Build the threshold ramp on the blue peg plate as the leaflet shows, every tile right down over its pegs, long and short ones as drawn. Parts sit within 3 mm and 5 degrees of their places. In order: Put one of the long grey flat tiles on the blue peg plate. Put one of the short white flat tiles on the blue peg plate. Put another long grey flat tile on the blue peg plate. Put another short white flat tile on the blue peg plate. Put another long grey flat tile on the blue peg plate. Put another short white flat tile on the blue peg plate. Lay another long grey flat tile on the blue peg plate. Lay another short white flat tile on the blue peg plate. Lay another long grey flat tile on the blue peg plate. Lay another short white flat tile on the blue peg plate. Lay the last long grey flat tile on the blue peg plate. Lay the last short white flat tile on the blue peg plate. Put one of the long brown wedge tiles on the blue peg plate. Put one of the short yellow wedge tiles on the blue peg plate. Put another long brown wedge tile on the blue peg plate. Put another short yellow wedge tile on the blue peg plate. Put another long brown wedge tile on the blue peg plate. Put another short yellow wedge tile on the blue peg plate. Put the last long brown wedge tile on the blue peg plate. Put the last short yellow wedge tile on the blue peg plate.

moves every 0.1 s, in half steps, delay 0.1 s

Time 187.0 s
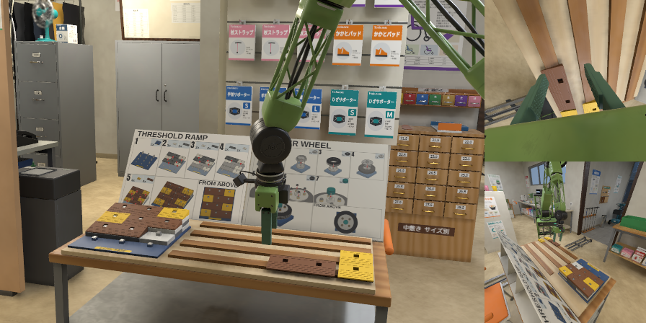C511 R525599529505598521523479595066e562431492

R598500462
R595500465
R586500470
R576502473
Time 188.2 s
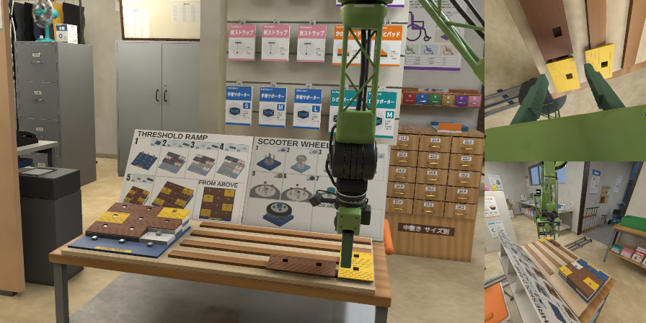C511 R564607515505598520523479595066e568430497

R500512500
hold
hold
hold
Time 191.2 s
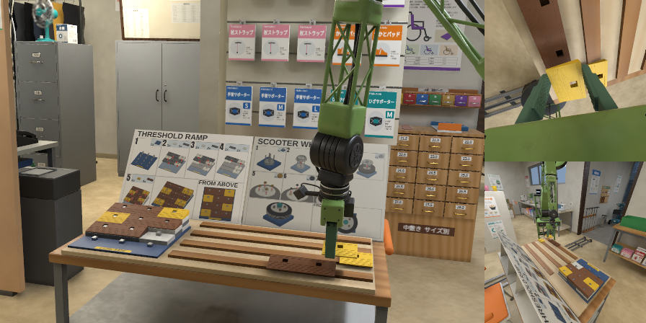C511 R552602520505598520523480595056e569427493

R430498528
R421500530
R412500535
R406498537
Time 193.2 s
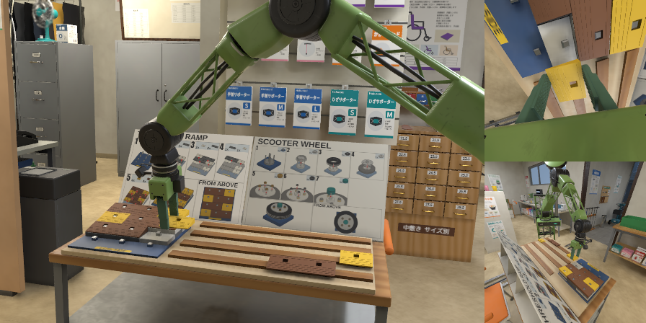C511 R450601560505598519523480595056e528473504

R454520519
R476522509
R493516503
R500510500
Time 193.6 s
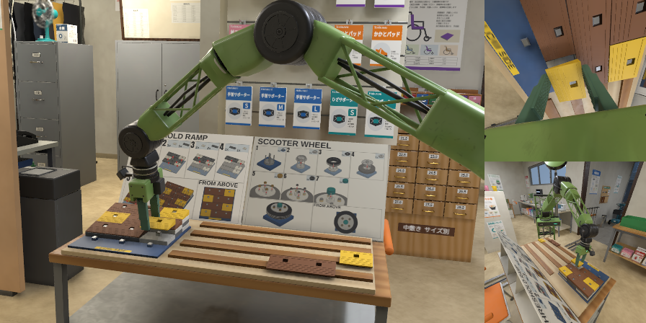C511 R441605563505598520523480595056e524481505

hold
hold
hold
hold
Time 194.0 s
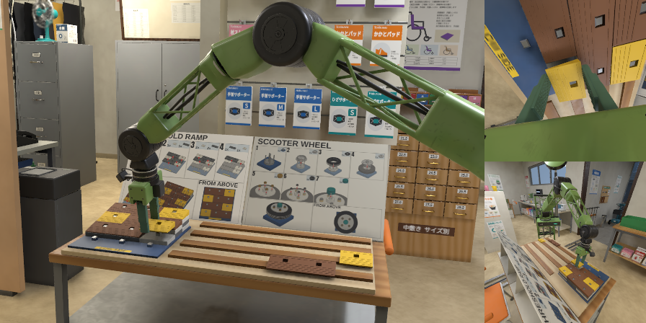C511 R441606563505598520523480595056e524481505

R500506500
R500512500
R500514500
R500512500
R500512500
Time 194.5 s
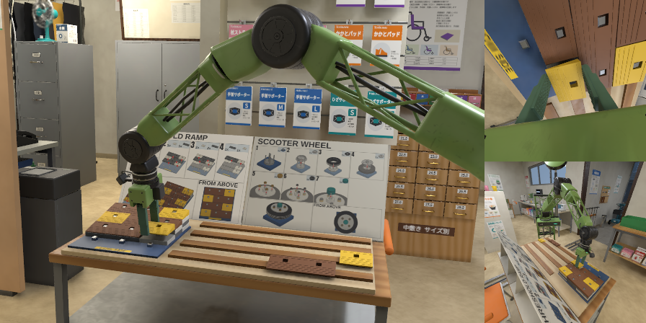C511 R441608563505598520523480595056e523483506

R500512503
R500506503
hold
hold
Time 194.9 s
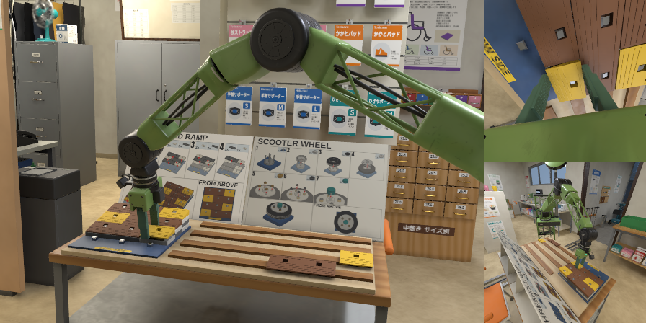C511 R441610564505598520523480595056e523484506

R500500500500500500510
R500500500500500500506
hold
hold
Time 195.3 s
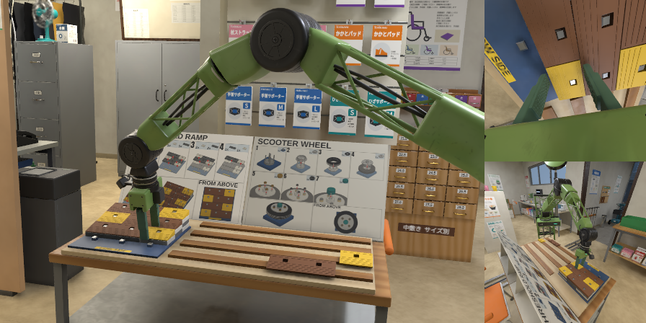C511 R441610564505598520523480595062e523484506

R500498500
R500482500
R502464499
R511452494
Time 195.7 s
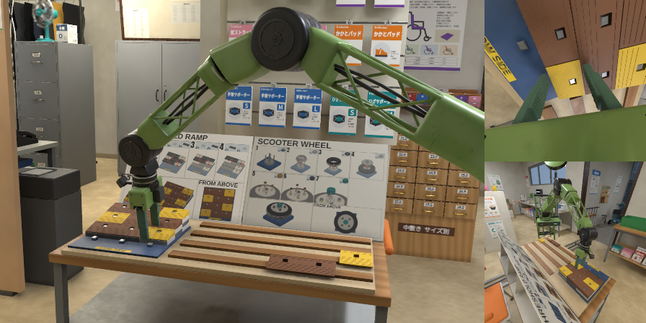C511 R441608564505598520523480595062e524482505

R525452490500500500504
R554466477
R578482466
R590494461
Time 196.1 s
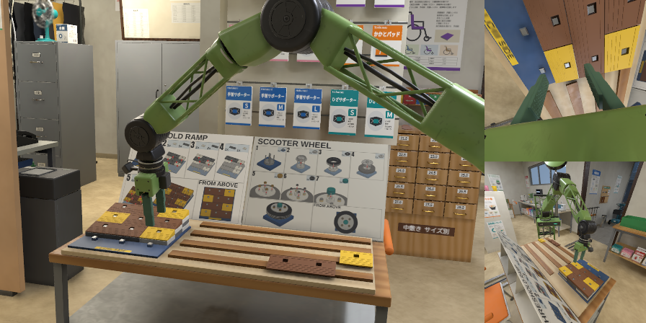C511 R450599560504598520523479595066e531468502

R594498460
R596500459
R597498458
R597500458
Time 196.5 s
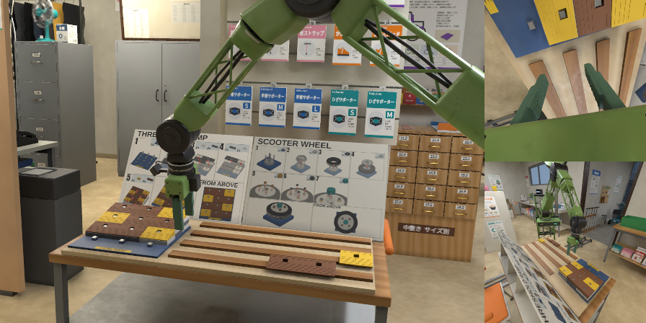C511 R471599551504598520523479595066e541453498

R597500458
R596500459500500497500
R596498459
R594500458
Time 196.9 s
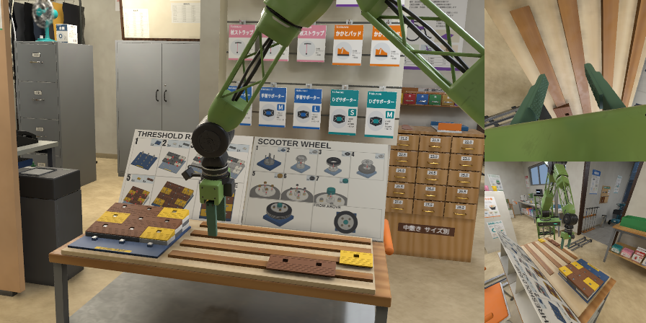C511 R492599541504598521523479595066e550442494

R594500458
R594500458
R597500458
R596500459
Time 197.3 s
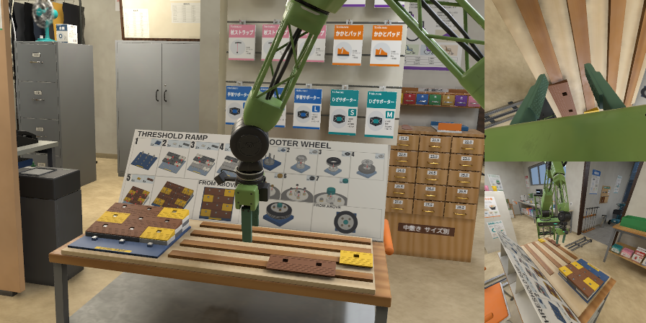C511 R514599532504598521523479595066e559434491

R594502460
R585514465
R573526470
R551536477
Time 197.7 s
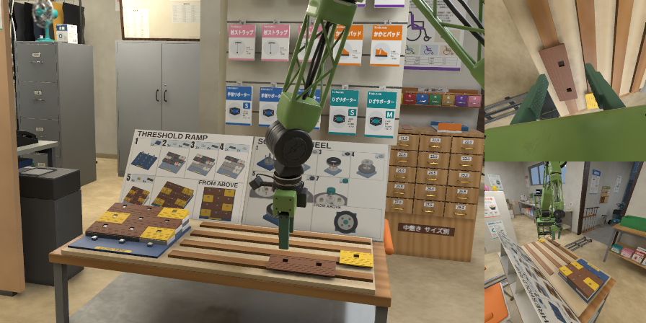C511 R533601524505598521523479595066e563430491

R527540486
R511534494
R503520500
R503508500
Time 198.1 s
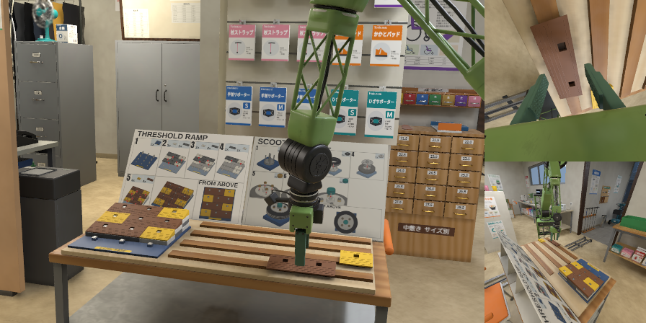C511 R539608521505598521523479595066e560434494

R500504500
hold
hold
hold
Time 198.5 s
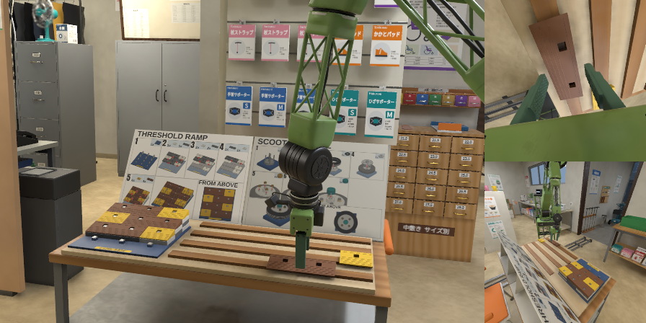C511 R539609521505598520523479595066e559434494

R500510500500498500500
R499520498
R497524500
R500520500
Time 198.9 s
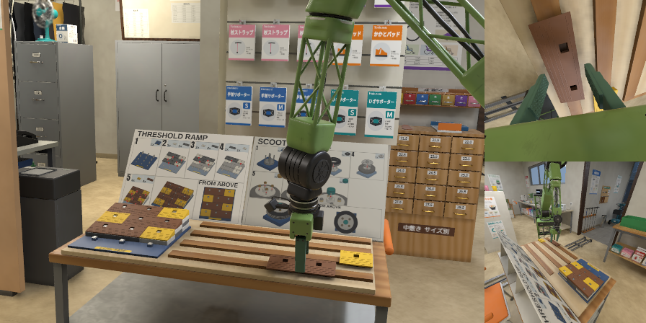C511 R538612521505598521522479595066e557437495

R500514500
R500508500
hold
hold
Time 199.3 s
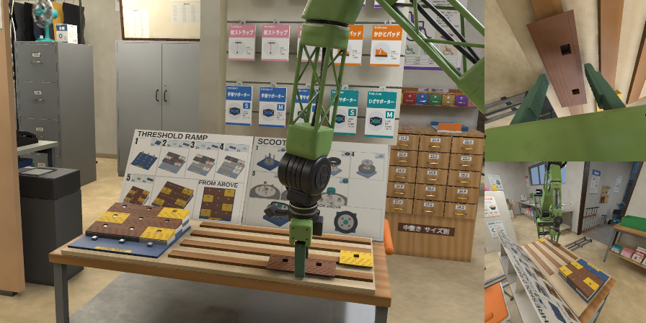C511 R538614521505598521522479595066e555439496

hold
R500500500500500500460
R500500500500500500460
R500500500500500500460
R500500500500500500490
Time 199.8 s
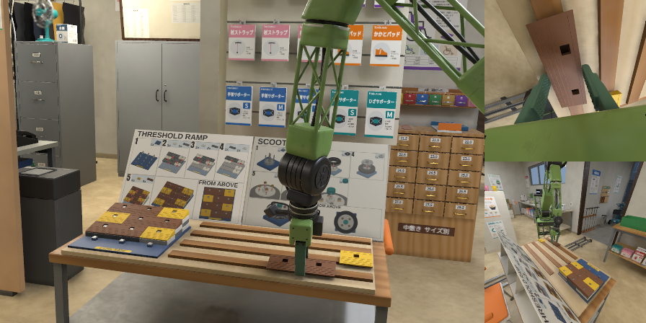C511 R538614521505598521522479595057e555439496

R500500500500500500490
R500500500500500500490
R498488501
R496470501
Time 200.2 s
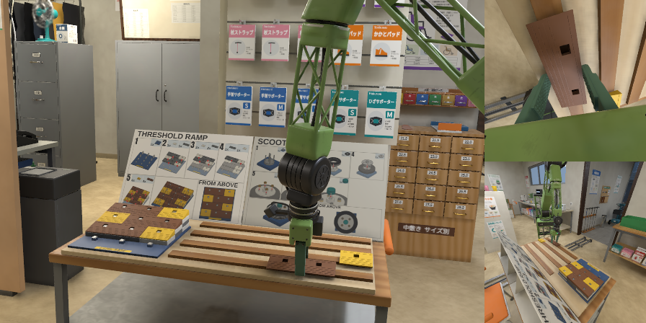C511 R538613521505598520522479595056e556438496

R487462503
R468464508
R454470514
R435478519
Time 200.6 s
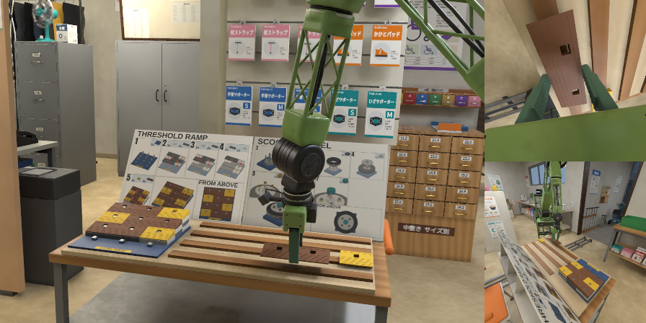C511 R532606523505598520522479595056e559434492

R412488525
R397498529
R394500528
R394500528
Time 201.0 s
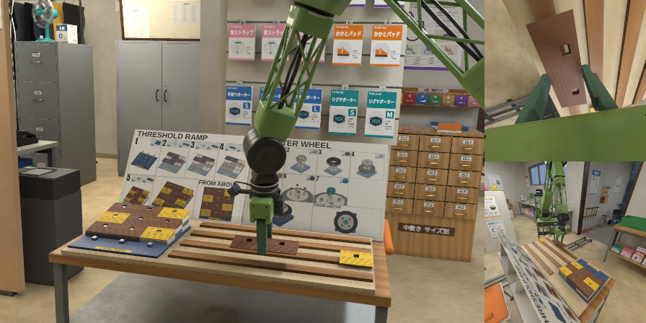C511 R511604529505598520522479595056e553439491

R396500530
R394500531
R394500528
R394500528
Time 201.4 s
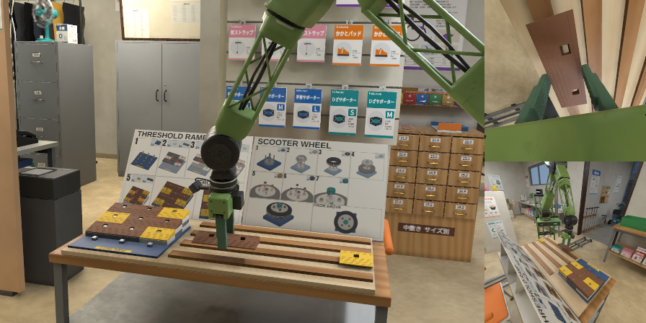C511 R487604535505598520522479595056e543448492

R396500530
R396500530
R396500530
R396500530
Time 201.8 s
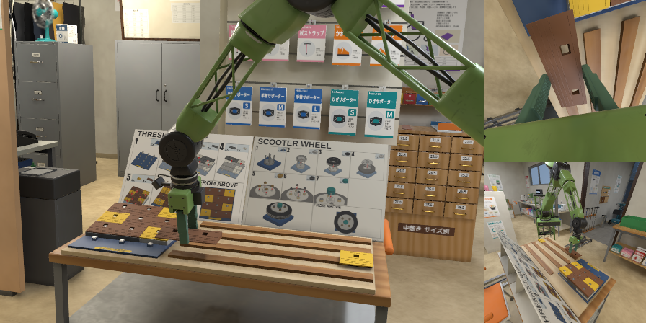C511 R464604542506598520522479595056e534460494

R394500528
R396502527
R400502529
R418508525
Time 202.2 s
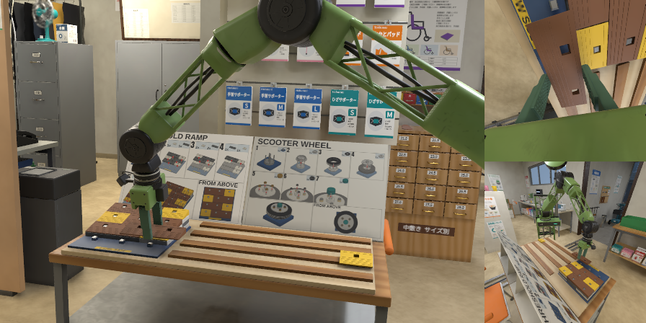C511 R441604548506598520522479595056e523475496

R444520517
R471522508
R490518503
R498510501
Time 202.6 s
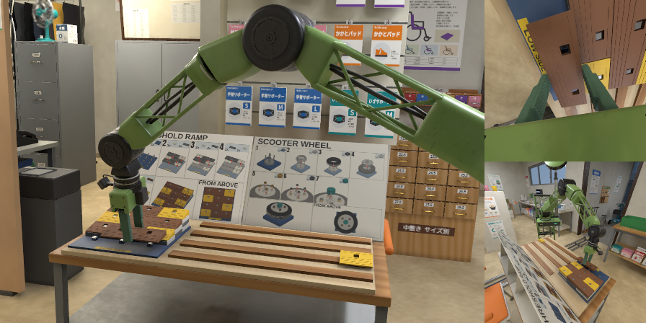C511 R433608550505598520522479595056e518484497

hold
hold
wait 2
R501506502
R503512503
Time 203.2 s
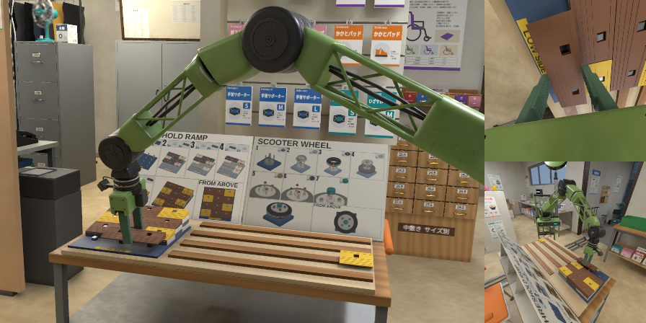C511 R433609550505598520522479595056e518485497

R501516502
R500514500
R501512502
R501512502
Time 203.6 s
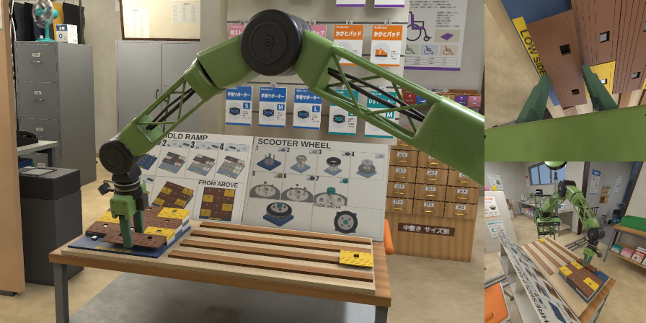C511 R433612551505598520522479595056e518487498

hold
R500502500
hold
hold
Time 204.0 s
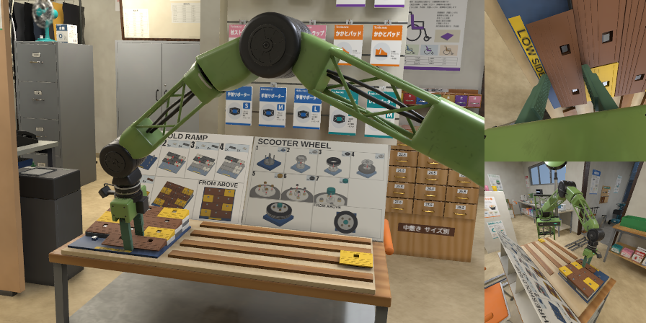C511 R433613551505598521522479595056e517487498

R500500500500500500510
R500500500500500500505
hold
hold
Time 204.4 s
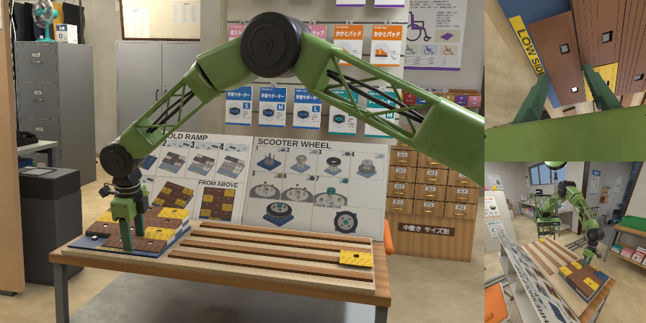C511 R433613551505598520522479595062e517487498

R500498500
R500482500
R503462500
R514450499
R530450496500500500504
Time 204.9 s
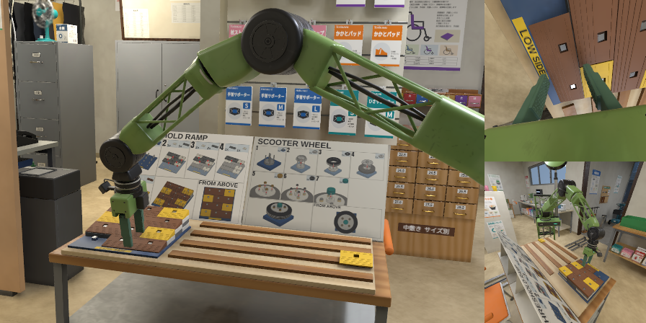C511 R434608551505598521522479595062e520482497

R561464492
R587484490
R601494488
R604498486
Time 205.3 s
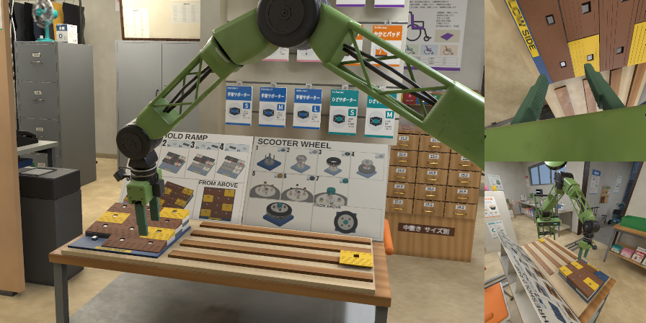C511 R449602549504598521522479595066e530467496

R607500486
R605500487
R605498487
R605500487
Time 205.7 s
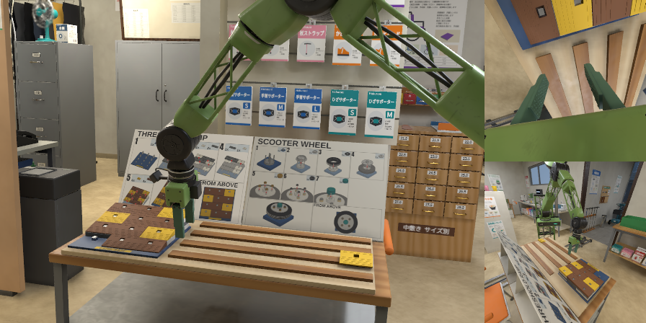C511 R472602546504598521522479595066e541453496

R605500487
R605500487
R607500486
R607500486
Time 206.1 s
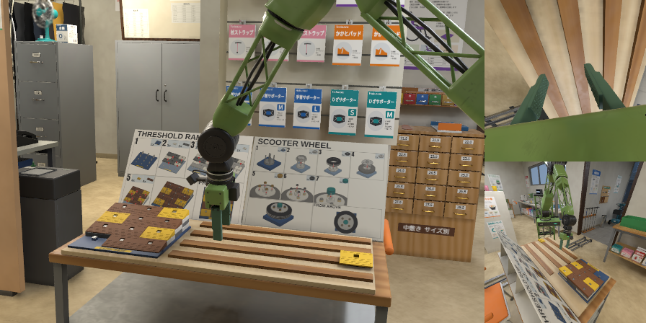C511 R496602543504598521522479595066e551443497

R605498487
R605500487
R605500487
R605500487
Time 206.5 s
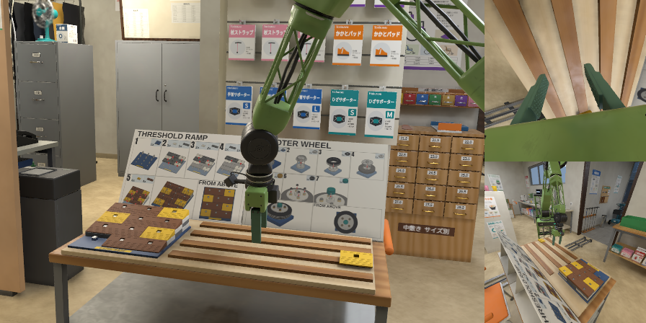C511 R520602540504598521522479595066e561435499

R605500487
R604500489
R598500488
R592500487
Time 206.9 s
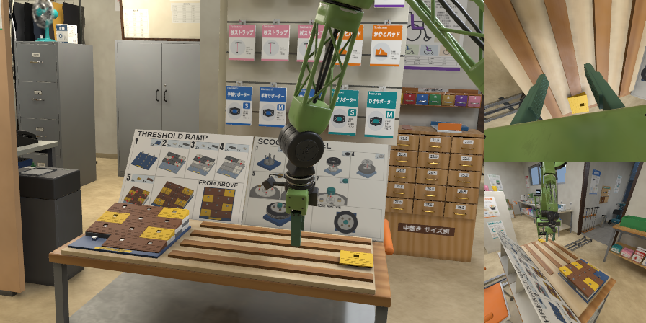C511 R543601537504598521522479595066e571430502

R582502490
R575500491
R569502491
R565504491
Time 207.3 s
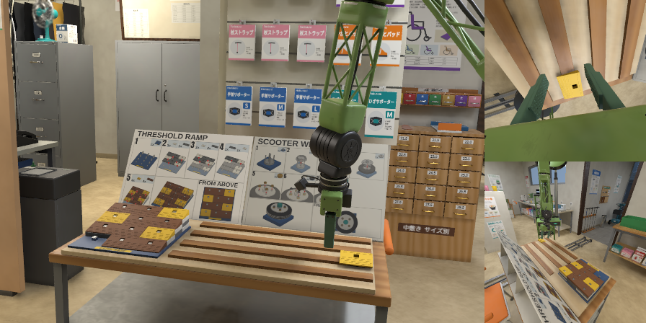C511 R561601535504598521522479595066e579427505

R561506492
R556508493500502500500
R555512495
R542524495
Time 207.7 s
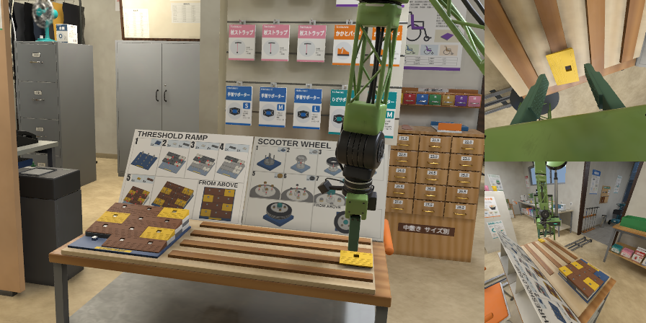C511 R574603533504598521523479595066e583427510

R526532497
R512528498
R504516499
hold
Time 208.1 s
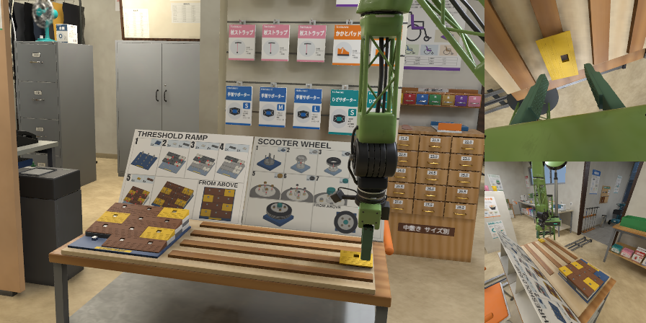C511 R579608533504598520523479595066e581431515

hold
hold
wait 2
R498510501
R498520501
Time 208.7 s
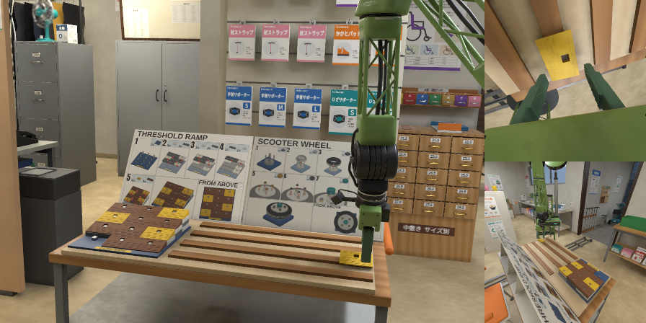C511 R579609533505598521523479595066e580432516

R500524500
R500520500
R500514500
R500506500
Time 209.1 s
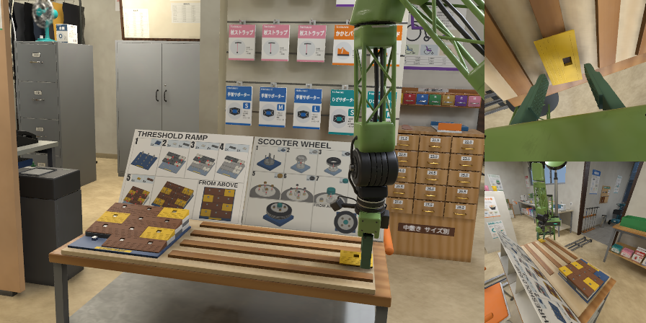C511 R579614533505598520523479595066e577436519

hold
hold
R500500500500498500460
R500500500500498500460
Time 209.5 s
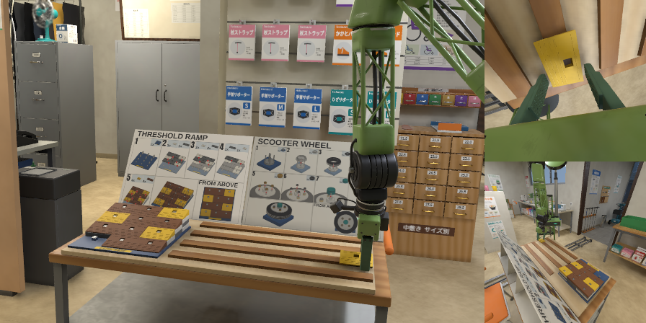C511 R579614533505598520522479595062e577437519

R500500500500500500460
R500500500500502500490
R500498500500500500490
R498482501500500500490
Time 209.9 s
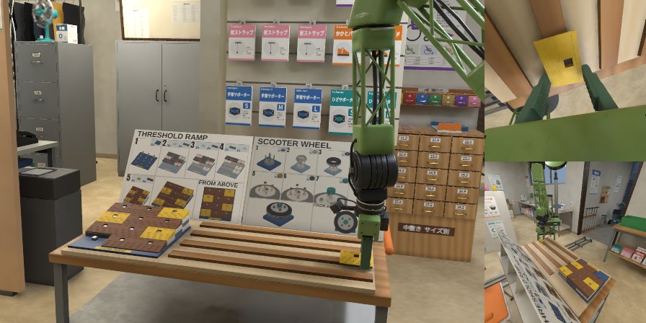C511 R579614533505598520522479595056e577436519

R496466501
R486462501
R473468504
R467470503
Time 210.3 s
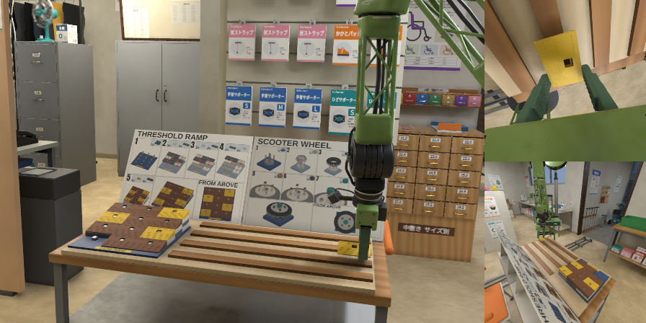C511 R576607533505598520523479595056e581430512

R460476504
R449486507
R442494508
R439494508
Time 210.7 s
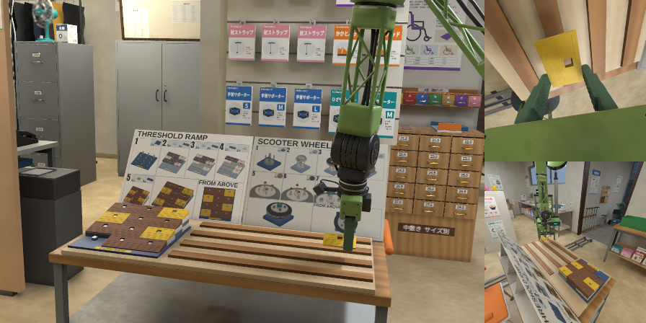C511 R565603535505598520523479595056e579428507

R435494509
R431498509
R426500510
R415500512
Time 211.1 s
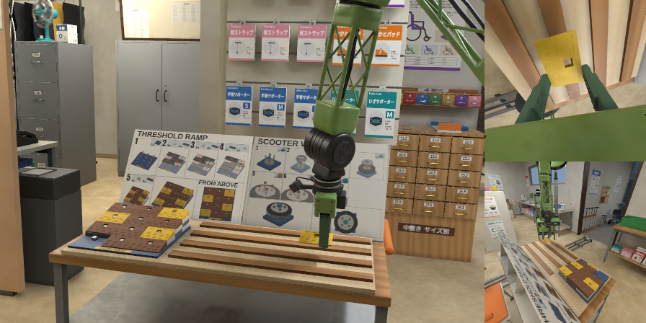C511 R550603537505598520523479595056e572430503

R406500514
R399500515
R397498516
R398498513
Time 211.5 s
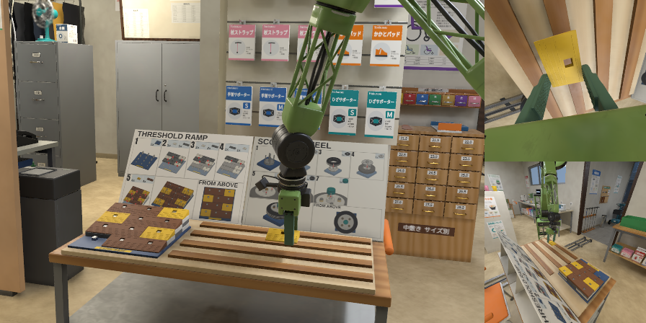C511 R528602540505598520523479595056e563435500

R398502513
R396500514
R396500514
R396500514
